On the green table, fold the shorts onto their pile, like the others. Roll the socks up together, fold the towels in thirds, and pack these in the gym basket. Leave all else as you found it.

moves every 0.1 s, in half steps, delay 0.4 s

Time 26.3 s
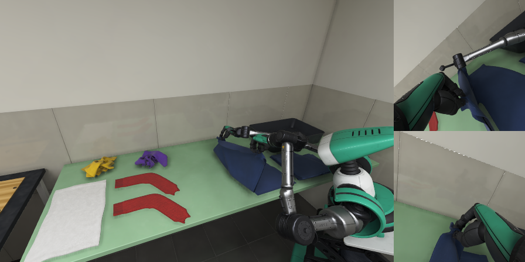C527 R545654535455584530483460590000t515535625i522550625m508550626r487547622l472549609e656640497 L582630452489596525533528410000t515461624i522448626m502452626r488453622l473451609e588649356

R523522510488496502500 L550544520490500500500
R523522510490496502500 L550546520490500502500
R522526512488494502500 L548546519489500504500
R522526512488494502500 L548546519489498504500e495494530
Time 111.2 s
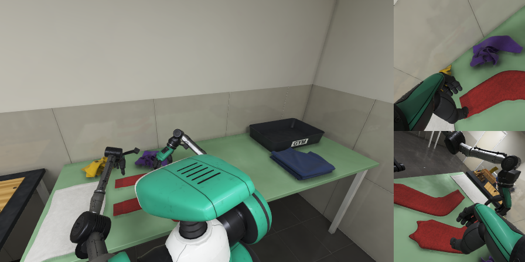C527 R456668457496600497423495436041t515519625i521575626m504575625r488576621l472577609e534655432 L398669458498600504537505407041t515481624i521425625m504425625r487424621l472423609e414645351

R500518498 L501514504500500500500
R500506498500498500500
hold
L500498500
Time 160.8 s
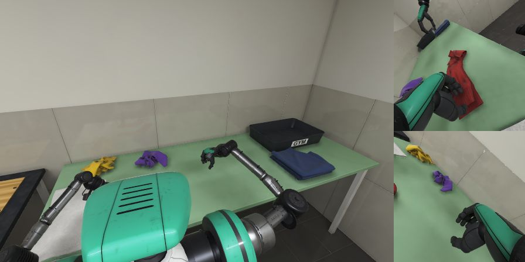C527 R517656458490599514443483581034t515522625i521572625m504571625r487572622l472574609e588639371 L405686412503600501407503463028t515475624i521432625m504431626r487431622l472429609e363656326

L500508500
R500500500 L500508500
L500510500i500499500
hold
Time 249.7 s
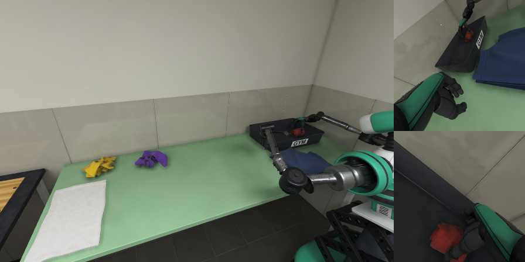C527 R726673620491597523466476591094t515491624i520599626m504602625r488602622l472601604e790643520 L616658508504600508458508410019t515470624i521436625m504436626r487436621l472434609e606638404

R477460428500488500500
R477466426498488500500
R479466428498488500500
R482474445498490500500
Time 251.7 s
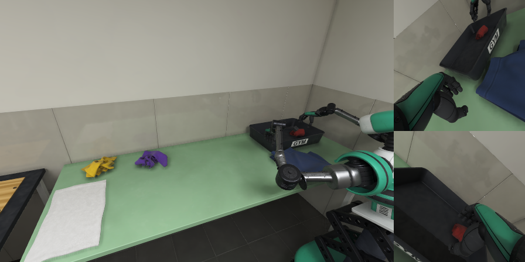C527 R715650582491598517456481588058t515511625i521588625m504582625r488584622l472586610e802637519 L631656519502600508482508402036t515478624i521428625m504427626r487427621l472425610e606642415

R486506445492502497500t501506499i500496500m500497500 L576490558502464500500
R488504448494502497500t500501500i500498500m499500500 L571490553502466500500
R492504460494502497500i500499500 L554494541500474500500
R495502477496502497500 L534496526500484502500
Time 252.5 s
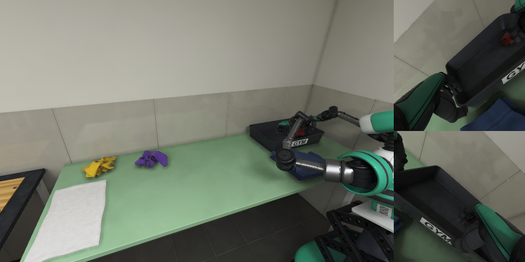C527 R710652562496600508459491591036t515522624i521572626m504573625r488573622l472575609e801636519 L658653541498600508526508404036t515478624i521428625m504427626r487427621l472425609e618643451

hold
hold
B500503500
B499506500
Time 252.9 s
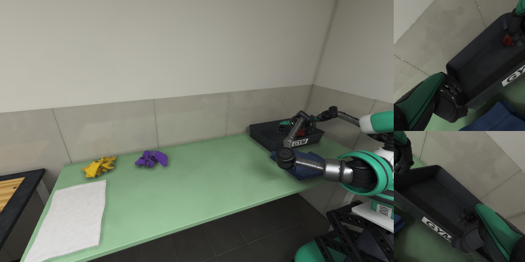C527 R710652561496600508459491591036t515521625i521572626m504573625r488573622l472575609e801636519 L659652542497600508528509404036t515478624i521428625m504427626r487427621l472425609e620643453

B499509500
B499511500
B499515500
B498518500
B497521500
B497524500
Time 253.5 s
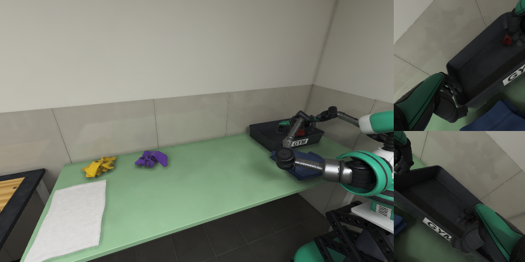C527 R708652560496600508459491591036t515521625i521572626m504573625r488573622l472575609e799636518 L658652541497600508528509404036t515478624i521428625m504427626r487427621l472425609e618643452

B497527500
B497530500
B497533500
B497536500
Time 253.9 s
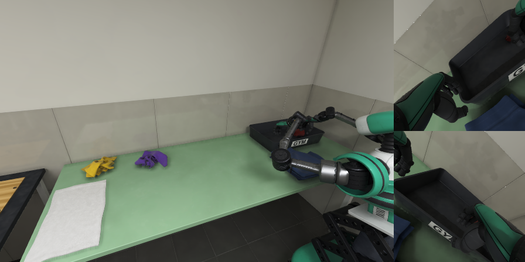C527 R702653557496600508459491591036t515521625i521572626m504573625r488573622l472575609e792636515 L651653538497600508528509404036t515478624i521428625m504427626r487427621l472425609e612643449

B496538500
B495541500
B495543500
B495546500
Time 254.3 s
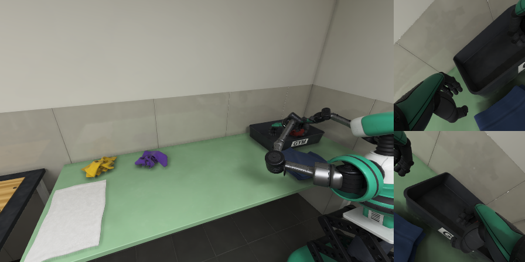C527 R691653552496600508459491591036t515521625i521572626m504573625r488573622l472575609e782636510 L641652533497600508528509404036t515478624i521428625m504427626r487427621l472425609e601643444

B495548500
B495551500
B494553500
B494555500
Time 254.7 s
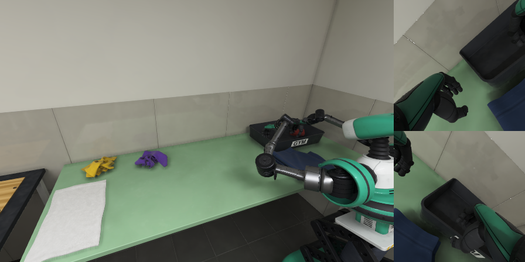C527 R677652545496600508459491591036t515521625i521572626m504573625r488573622l472575609e767636503 L626652526497600508528509404036t515478624i521428625m504427626r487427621l472425609e587643437

B494557500
B494559500
B493561500
B493563500
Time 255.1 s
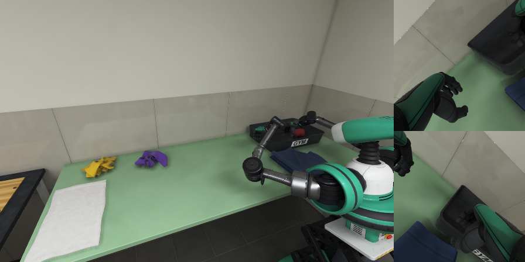C527 R658653536496600508459491591036t515521625i521572626m504573625r488573622l472575609e749636494 L608652517497600508528509404036t515478624i521428625m504427626r487427621l472425609e568643428

B493565500
B493566500
B493567500
B493569499
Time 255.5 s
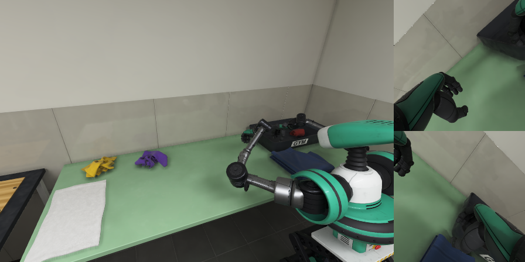C527 R637653525496600508459491591036t515521625i521572626m504573625r488573622l472575609e727636483 L586653506497600508528509404036t515478624i521428625m504427626r487427621l472425609e547643417

B493570499
B493571500
B492572501
B492573500
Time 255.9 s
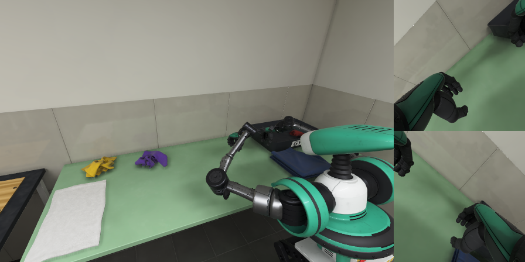C527 R613652513496600508459491591036t515521625i521572626m504573625r488573622l472575609e703636471 L562652495497600508528509404036t515478624i521428625m504427626r487427621l472425609e523643405

B492573500
B492574500
B492574500
B492574500
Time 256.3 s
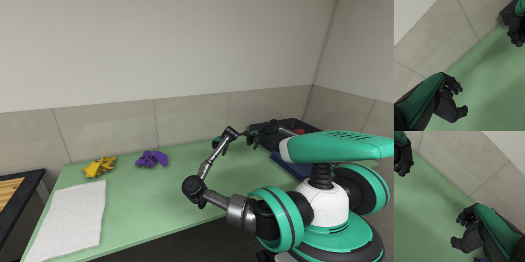C527 R587652501496600508459491591036t515521625i521572626m504573625r488573622l472575609e677636459 L536652482497600508528509404036t515478624i521428625m504427626r487427621l472425609e497643393

B492575500
B492575500
B492575499
B492574500
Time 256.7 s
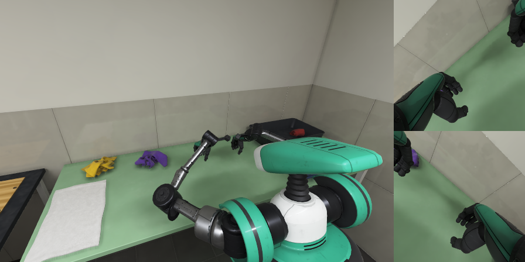C527 R560652488496600508459491591036t515521625i521572626m504573625r488573622l472575609e650636445 L509652469497600508528509404036t515478624i521428625m504427626r487427621l472425609e470643380

B492574500
B493573500
B493573500
B492572500
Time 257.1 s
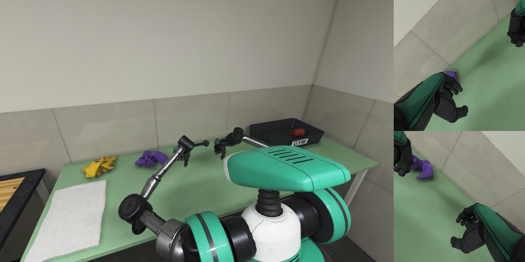C527 R532652474496600508459491591036t515521625i521572626m504573625r488573622l472575609e623636432 L482652455497600508528509404036t515478624i521428625m504427626r487427621l472425609e442643366

B492571500
B492570500
B493569500
B493568500
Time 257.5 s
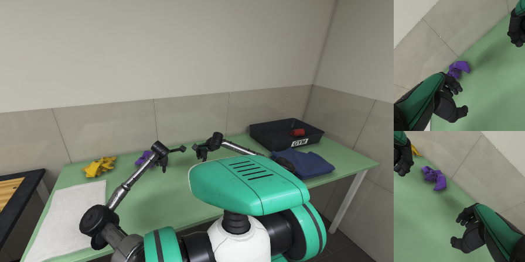C527 R505652461496600508459491591036t515521625i521572626m504573625r488573622l472575609e596636419 L455652442497600508528509404036t515478624i521428625m504427626r487427621l472425609e415643353

B493567500
B493565500
B493563500
B494561500
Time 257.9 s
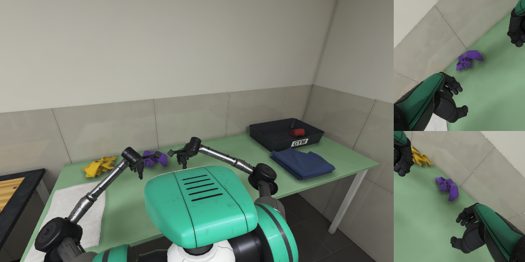C527 R480652448496600508459491591036t515521625i521572626m504573625r488573622l472575609e570636406 L429652430497600508528509404036t515478624i521428625m504427626r487427621l472425609e390643341

B494560500
B494558500
B494556500
B494554500
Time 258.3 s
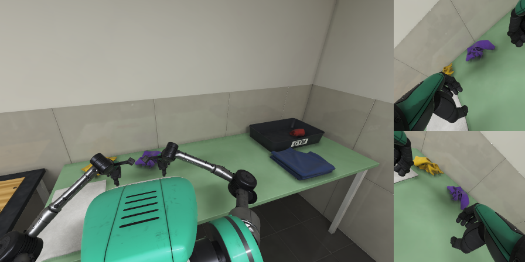C527 R456652437496600508459491591036t515521625i521572626m504573625r488573622l472575609e546636395 L405652418497600508528509404036t515478624i521428625m504427626r487427621l472425609e366643329

B494552500
B494549500
B495546500
B496544500
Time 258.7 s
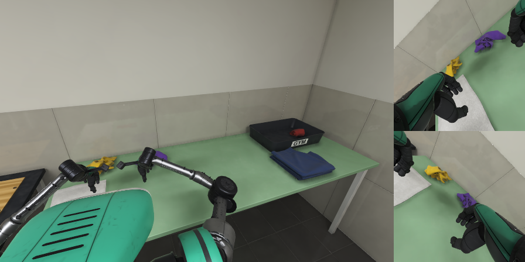C527 R434652426496600508459491591036t515521625i521572626m504573625r488573622l472575609e525636384 L383653408497600508528509404036t515478624i521428625m504427626r487427621l472425609e344643319

B496542499
B496539499
B496536500
B496533501
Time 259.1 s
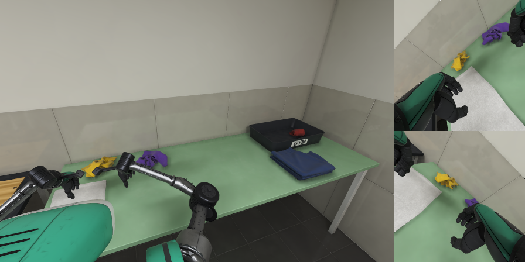C527 R416652417496600508459491591036t515521625i521572626m504573625r488573622l472575609e507636375 L365652398497600508528509404036t515478624i521428625m504427626r487427621l472425609e326643310

B497531500
B497528500
B498525500
B497522500
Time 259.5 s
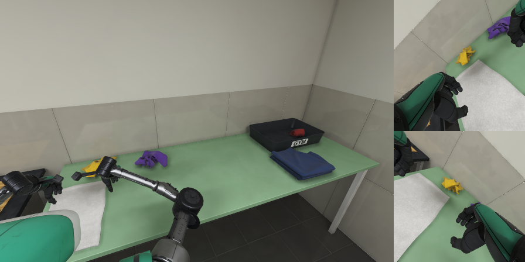C527 R401652410496600508459491591036t515521625i521572626m504573625r488573622l472575609e492636368 L351652392497600508528509404036t515478624i521428625m504427626r487427621l472425609e311643303

B498519500
B498516500
L502498500 B499513500
B499510500
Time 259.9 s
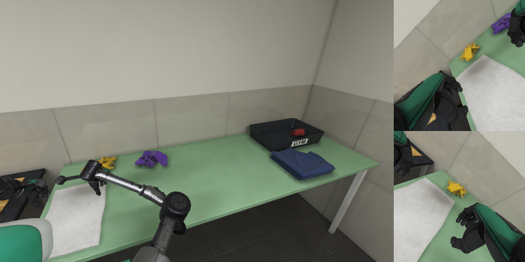C527 R391653405496600508459491591036t515521625i521572626m504573625r488573622l472575609e482636363 L340653386497600508528509404036t515478624i521428625m504427626r487427621l472425609e301643298

B499506500
B500503500
hold
hold
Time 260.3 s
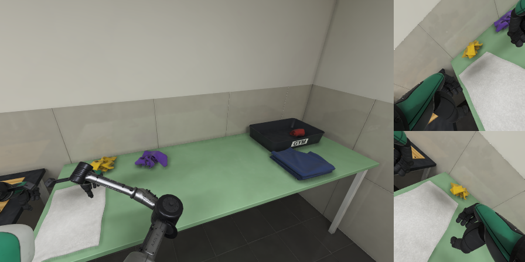C527 R385652402496600508459491591036t515521625i521572626m504573625r488573622l472575609e475636360 L334652383497600508528509404036t515478624i521428625m504427626r487427621l472425609e295643295

hold
hold
R500500498 L500500498
R500514498 L500514498
